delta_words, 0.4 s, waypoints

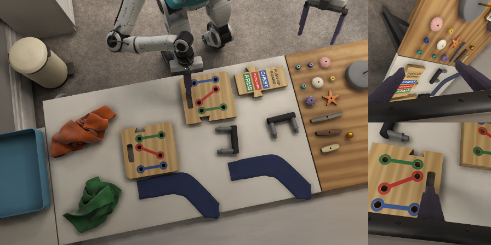R 16 1215 351, 8 87 -48, -99 0 -16, 0. L 551 1120 561, -1 76 -64, 76 -42 -51, 128. Base. Camera 1282, 0 99 17, 100 0 0

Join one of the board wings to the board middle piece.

R down 10 near 5 tipaway 0 open 1 L right 0 B499500500
